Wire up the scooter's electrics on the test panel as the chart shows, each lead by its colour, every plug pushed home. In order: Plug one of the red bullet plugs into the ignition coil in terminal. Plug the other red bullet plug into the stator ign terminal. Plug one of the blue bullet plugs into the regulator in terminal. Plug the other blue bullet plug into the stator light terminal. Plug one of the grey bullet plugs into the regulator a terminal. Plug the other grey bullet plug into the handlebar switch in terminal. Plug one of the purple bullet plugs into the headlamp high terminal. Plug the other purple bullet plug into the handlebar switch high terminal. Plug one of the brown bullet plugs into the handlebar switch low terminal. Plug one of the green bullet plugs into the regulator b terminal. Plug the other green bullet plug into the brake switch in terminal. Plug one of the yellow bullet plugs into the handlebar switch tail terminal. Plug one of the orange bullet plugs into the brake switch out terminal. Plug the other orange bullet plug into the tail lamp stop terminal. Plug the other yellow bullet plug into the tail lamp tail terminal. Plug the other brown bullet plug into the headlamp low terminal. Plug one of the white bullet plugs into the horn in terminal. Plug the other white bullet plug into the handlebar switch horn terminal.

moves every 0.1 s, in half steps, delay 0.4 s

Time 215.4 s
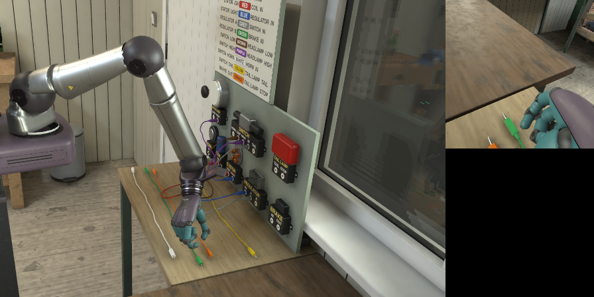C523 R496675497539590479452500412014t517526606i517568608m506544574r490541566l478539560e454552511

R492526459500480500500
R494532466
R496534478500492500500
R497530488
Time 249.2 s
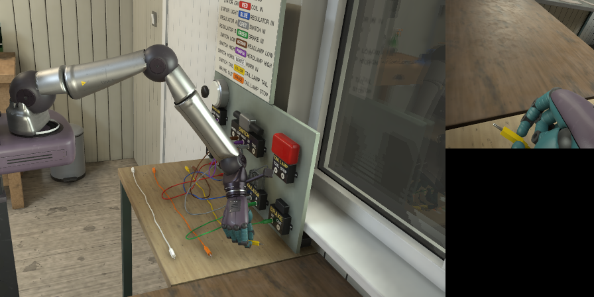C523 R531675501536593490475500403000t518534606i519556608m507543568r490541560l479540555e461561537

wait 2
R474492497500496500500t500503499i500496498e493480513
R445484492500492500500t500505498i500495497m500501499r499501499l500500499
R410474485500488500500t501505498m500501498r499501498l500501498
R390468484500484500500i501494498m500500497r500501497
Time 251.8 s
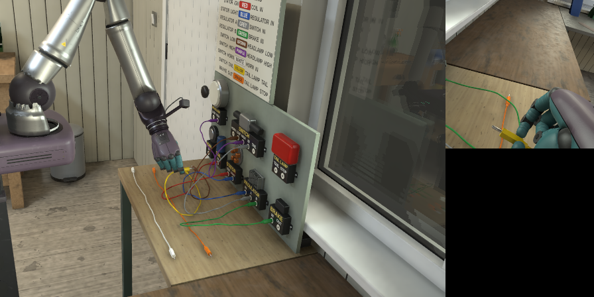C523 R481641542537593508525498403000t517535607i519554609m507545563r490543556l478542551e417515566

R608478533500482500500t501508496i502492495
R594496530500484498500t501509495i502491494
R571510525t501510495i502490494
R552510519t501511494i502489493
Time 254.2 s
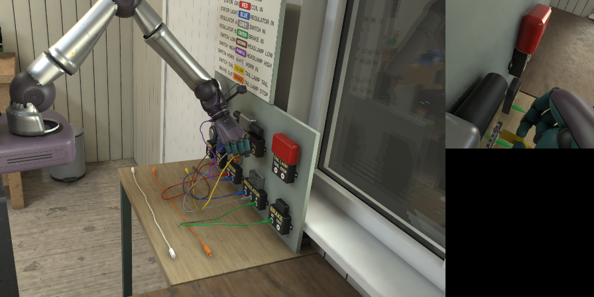C523 R525632557534593515541499409000t516535607i519555609m507545563r490543556l478542551e433524559

Rt502513493i502488492
hold
R500498500t504518490i504483488m500500501
R500496504t504522486i505479484
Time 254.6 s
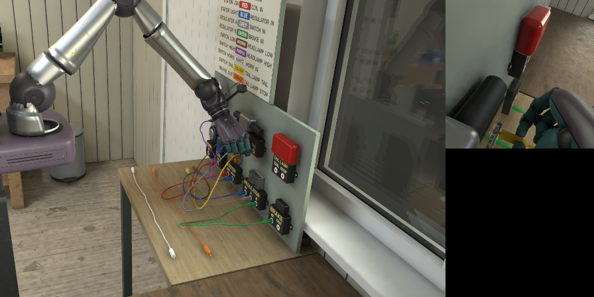C523 R525632557534593515541499409000t516535607i519555609m507545563r490543556l478542551e433523558

R503496506
R505496506t504522485i505478483m500500499
R507496505
R509496507
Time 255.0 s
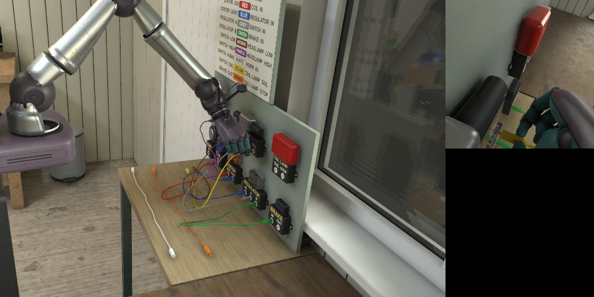C523 R525632557534593515541499409000t516535607i519555609m507545563r490543556l478542551e433523558

R511496507
R511494509
R513494511
R515494510
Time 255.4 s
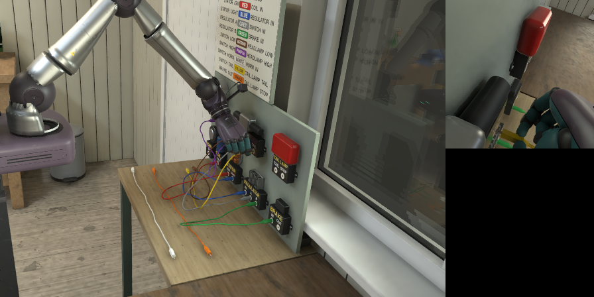C523 R526631558534593514540499409000t516536607i518555610m507545563r490543556l478542551e433523559

R517496512t505520487i505478481
R519496512
R517496512
hold
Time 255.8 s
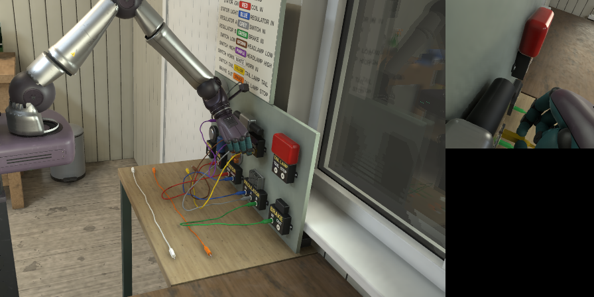C523 R527631559534593514540499408000t515537606i518556610m507545562r490543556l478542551e434524559

hold
hold
R502498504t506519488i505479484
R496498498500500500500t504513493i503485490
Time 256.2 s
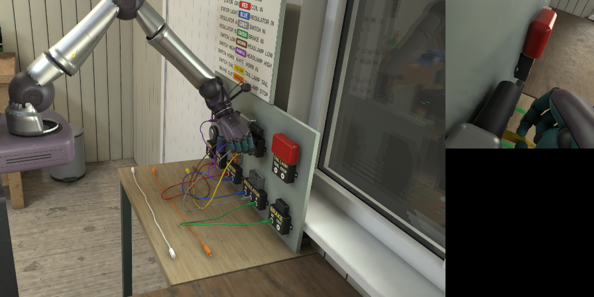C523 R528631559534593514540499408000t514537606i518556610m507545562r490543556l478542551e435525558

R494498497t501505498i501494497
Rt500499500i500501500
Rt500497500i500503500
Rt500494501i500505500
R496500498t501491501i499509498m500499505r500498503l501499504
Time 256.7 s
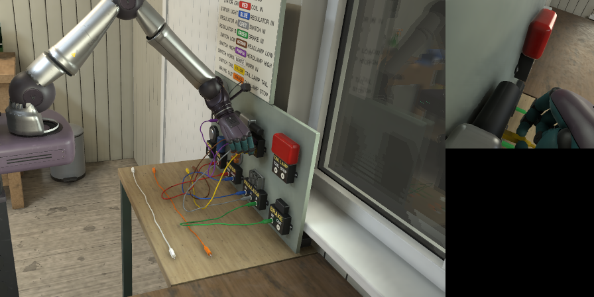C523 R528631559534593514540499408000t514537606i518556610m507545562r490543556l478542551e435525558

Rt503491502i499506498m500499506r500497504l500499503
Rt504492500i499502498m499500507r500499505l501498506
R498502500t504495499i500499499m499500506r500499503l500500503
Rt504496500m500500505l500500503
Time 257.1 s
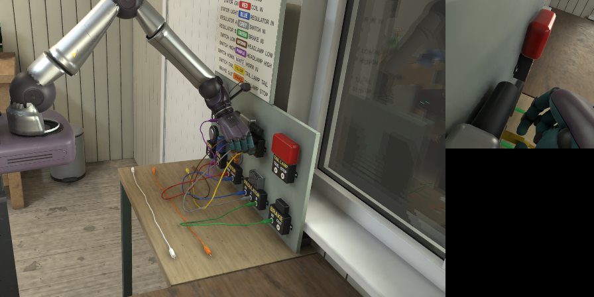C523 R528631559534593514540499408003t514534606i518560610m507545563r490543556l478542551e434524558

R498502498t502498500m500499503r500500502l500500502
R494494497t501500501m500500502r500500502
R487488493t500502501i500501500r500500504l501499502
R472478487t498501500i500499499
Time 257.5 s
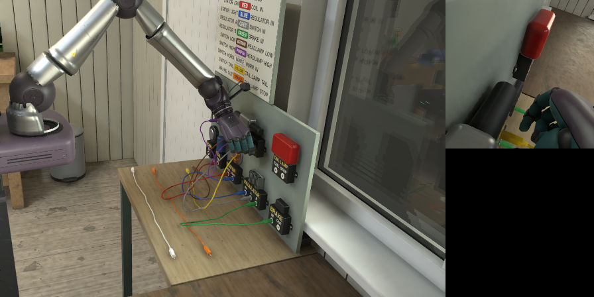C523 R528631559534593514540500408013t518526606i518564608m506544571r490541562l478540557e434524558

R460474480500502500500t498503500i500501500
R449476473500512498500
R444486468498524498500
R444498466498536498500
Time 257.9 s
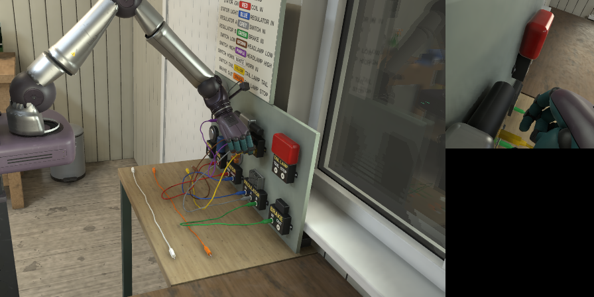C523 R527630558534593514540499408012t519527607i518564608m506543574r490540565l479539559e433523558

R446510465498544500500e492502521
R450516467498546500500
R452518467498548500500
R454520465498548498500
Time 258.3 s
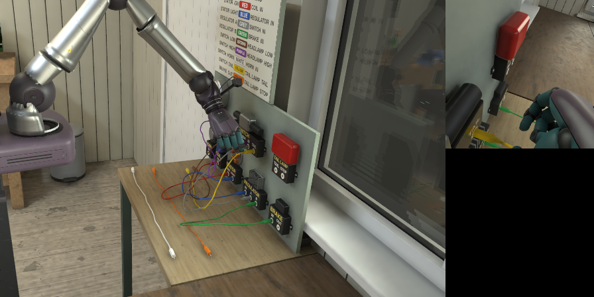C523 R519627554536593511533499406010t517529607i518565608m506544574r490540566l479539560e428519557

R456522462498548498500
R460526460498548500500
R464528460498548500500
R469530457496548500500
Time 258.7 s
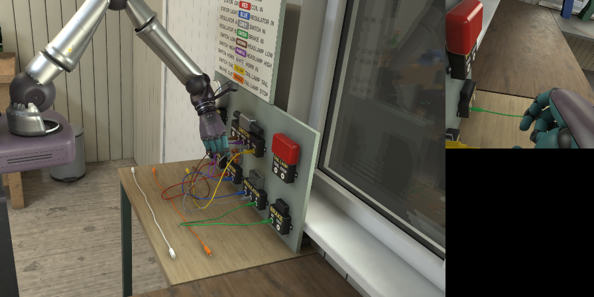C523 R511629548537593501507498400010t517529607i518565608m506544574r490540566l479539560e427519560

R473532457496548498500
R477534456498548498500
R479536456498548498500
R483536456498548500500
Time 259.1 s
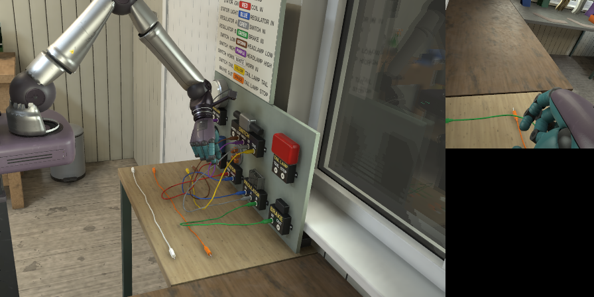C523 R504633541537592489480497402010t517529607i518565608m506544574r490540566l479539560e430522562

R483536456498548500500
R485538455498548500500
R487540455498548498500e547546469
R489542457498548498500e550548457
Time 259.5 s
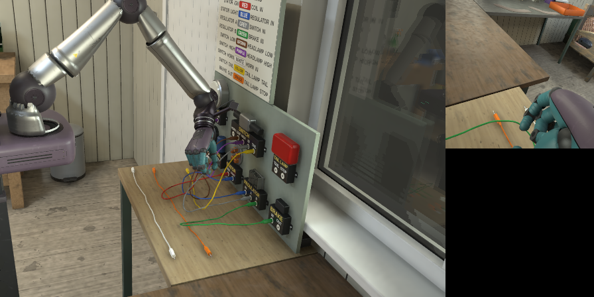C523 R501639534533592478454495412010t517529607i518565608m506544574r490540566l479539560e436528562

R492544461498548498500e552552444
R494548464498546498500e552556442
R499552468498546498500e550564440
R501554472498546498500e548570441
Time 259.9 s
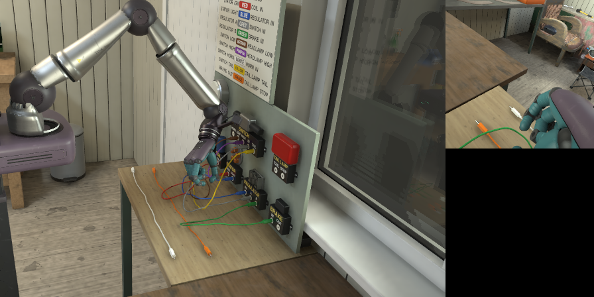C523 R498646526526591468431494428010t517529607i518565608m506544574r490540566l479539560e443535560

R503556476500548498500e546576439
R506556479500548498500e542580439
R506558481500548498500e540586439
R508558481498546498500e534590438
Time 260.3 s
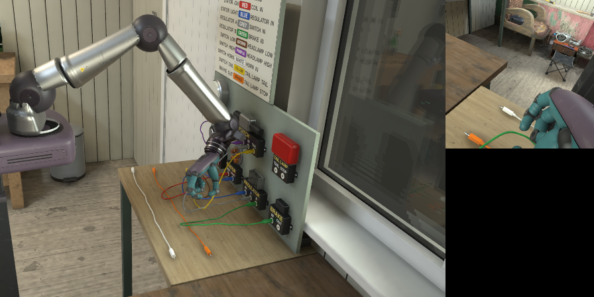C523 R498654520517591461414494449010t517529607i518565608m506544574r490540566l479539560e452544551

R506558481498542498500e528588439
R506558477498530498500e518578446
R502552478500516500500e513566454
R500536482e509546471
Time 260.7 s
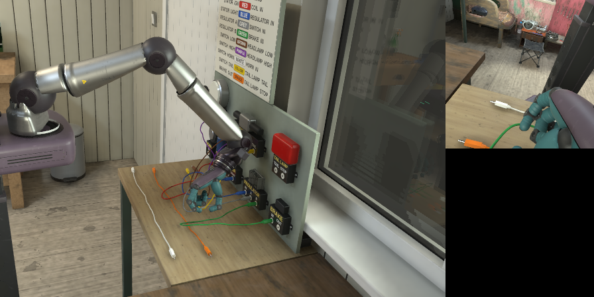C523 R498663517506590457403494474010t517529607i518565608m506544574r490540566l479539560e459556541

hold
hold
R498500500
hold
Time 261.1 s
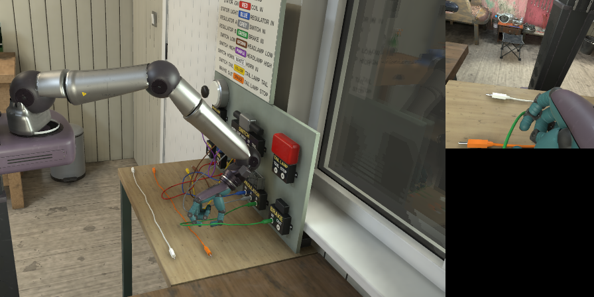C523 R499673513499590456401494491010t517529607i518565608m506544574r490540566l479539560e463570531

hold
R498504484500492498500
R498510466500484498500
R499518450500476500500
R498522448500472500500
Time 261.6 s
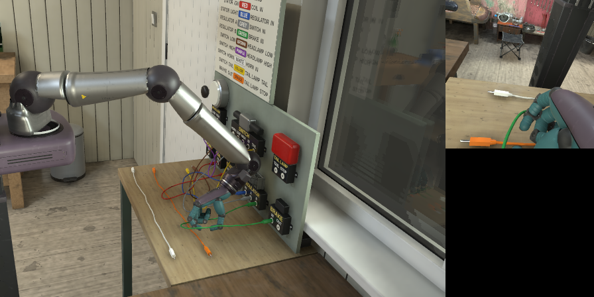C523 R499674513499590456401494491010t517529607i518565608m506544574r490540566l479539560e463572529

R499530456500478500500
R499534470
R498534482500494500500
R497528492
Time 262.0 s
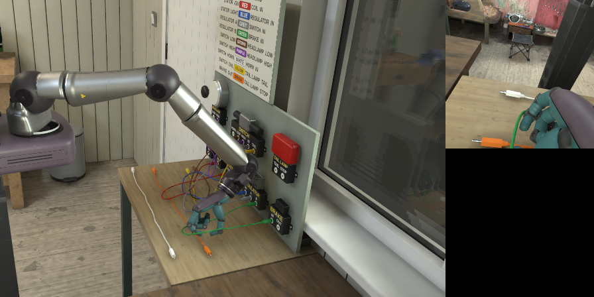C523 R500677506504590456402495480010t517529607i518565608m506544574r490540566l479539560e463572528

R498520496
R498512498
hold
hold
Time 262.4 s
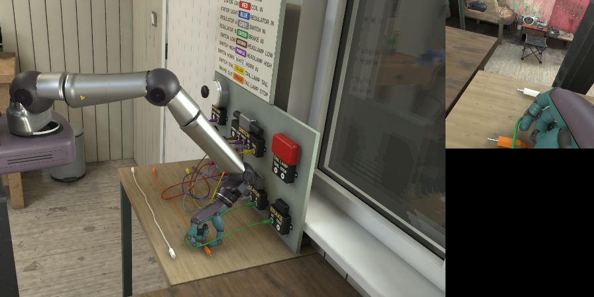C523 R500682502507590457404495474010t517529607i518565608m506544574r490540566l479539560e463574527

hold
Rt500504500i501495500
hold
Ri500495500
Rt499502501i500495500
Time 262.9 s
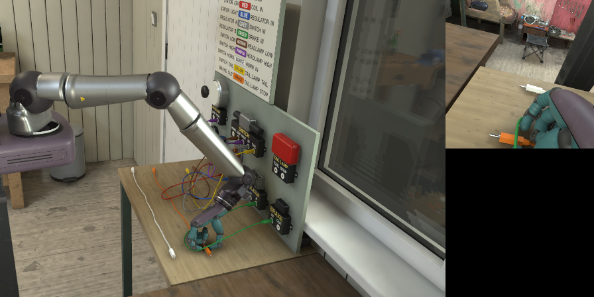C523 R500684502507590457404495474010t518529606i518565608m506544574r490540566l479539560e463576527

Rt499502501i500495500
Rt499498501i500495500
Rt499499500i500499499
Rt500503499i501496498m500500499r500500499l500500499
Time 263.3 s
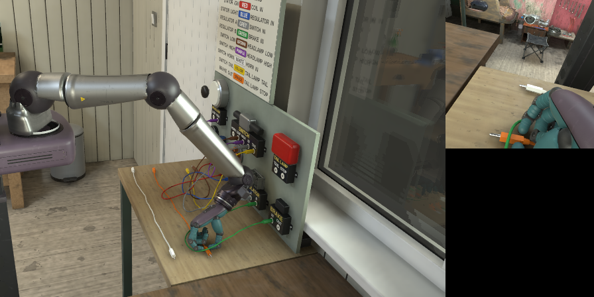C523 R500684502507590457404495474004t518533606i518560608m506544574r490540566l479539560e463576527

Rt500504498i501496497m500500497r500500497l500500497
hold
R498496500t500505498i501495498m500500497r500500497l501500497
R498488500m500500497r500500497l501501497
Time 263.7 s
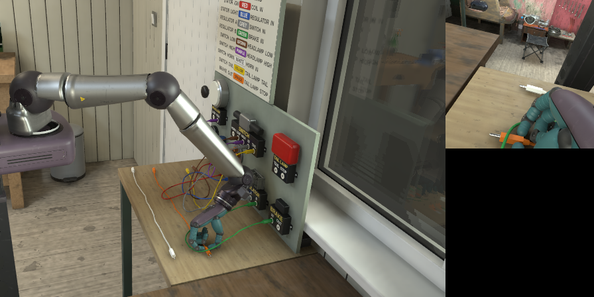C523 R500684502507590457404495474002t518533606i518556608m506544574r490540566l479539560e463576527

R496480500m500500497r500500497
R496470500t500503499m500500497r500500497l500500498
R494462499t500502499i500497499m500500497r500501498l500501499
R492456497m500500499
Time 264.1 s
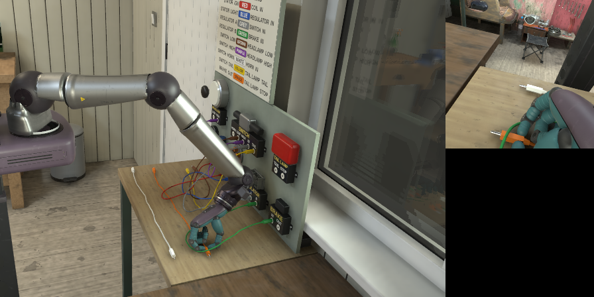C523 R500684502507590457404495474000t518534606i519556608m506544570r490540562l479539556e463576527

R490462497r499501500
Rt500503499m500500501r499501501l500500501
R496488498
hold
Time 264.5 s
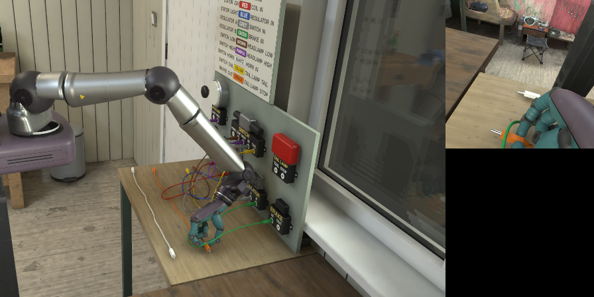C523 R500679502507590457404495474000t518534606i519555608m506544566r491541559l479540553e463573526

hold
R498498500
hold
R500498500500498500500t500504498i501496498m500500501
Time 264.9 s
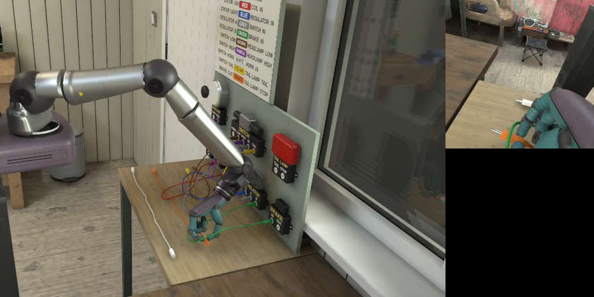C523 R499675501507590457404495474000t518534607i519555608m506544567r490542560l478541554e462568526

R508496503500484498500t500505497i501494497m500500499r500500499l500500499
R521494504500470498500m500501498r500501498l500500498
R529492507502458498500t500506498m500500497r500501497l500501498
R533492507502452498500m500501497l500501498
R533490507502450498500r500501498
R531492505502450498500e495472525
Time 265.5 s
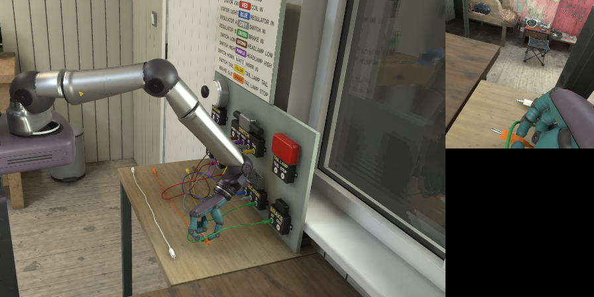C523 R500675502509590457405495470000t518534606i519555608m506544567r490542560l478541554e462568526

R533490505502452498500
R533492505502452498500
R533492505502452498500
R533492505502452496500
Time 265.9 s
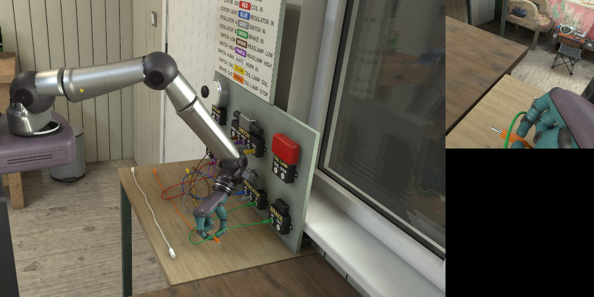C523 R506674503521590462416496446000t518535607i519555609m506545563r490543557l478542552e461564529

R533492505502452496500
R535490504500452496500
R535492504500452498500
R535490504500452498500
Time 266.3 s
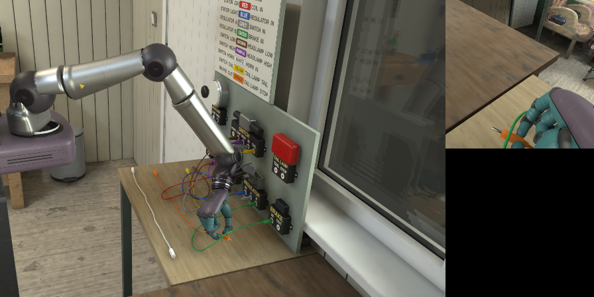C523 R512673504531590470434498425000t518535607i519555609m506545563r490543556l478542551e460559532

R534490502502450498500
R532492503502450498500
R534492502502452498500
R535494504502452498500
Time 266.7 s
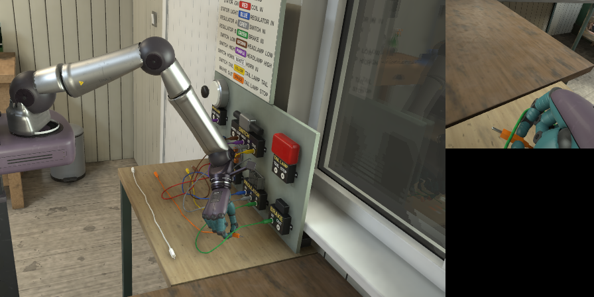C523 R519672505540590481460499408000t518535607i519555609m506545563r490543556l478542551e458554533

R535496506502452498500
R535498506502452496500
R533502507502452496500t500507497i501493496
R533506509502452496500t500506497i501494497r500500499
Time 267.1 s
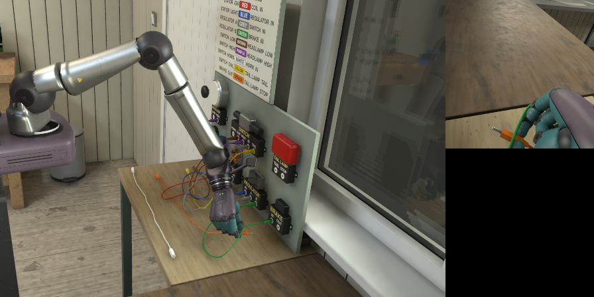C523 R524671506544589493484500401000t518535607i519555609m506545563r490543556l478542551e457552533

R533508511502450498500
R534510513502454498500t500507497i501493496
R532508513502466498500t500508496i502491495
R532506513502480498500t500507497i501492496m500500499l501500499
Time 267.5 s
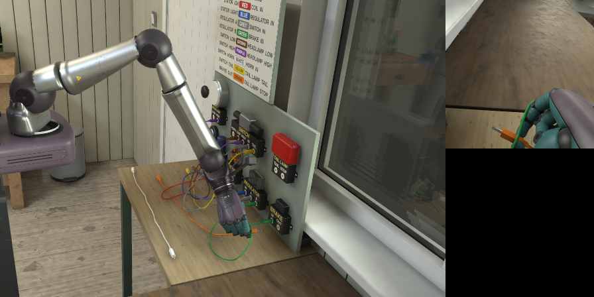C523 R531671508546589506512501401000t518535607i519555609m506545563r490543556l478542551e457550532

R521504510t500506497i501493496
hold
hold
R500498500
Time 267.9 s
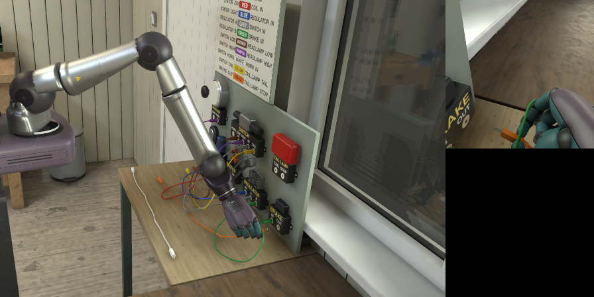C523 R537673510544588518536501407000t518535607i518555609m506545563r490543556l478542551e458552530

hold
hold
hold
hold
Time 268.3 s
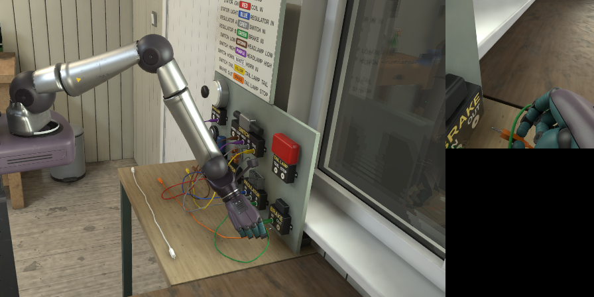C523 R539673511544588519537502407000t518535607i519555609m506545562r490543556l478542550e458553531

hold
R506500503498500500500
R515500506
R521500510e506514521
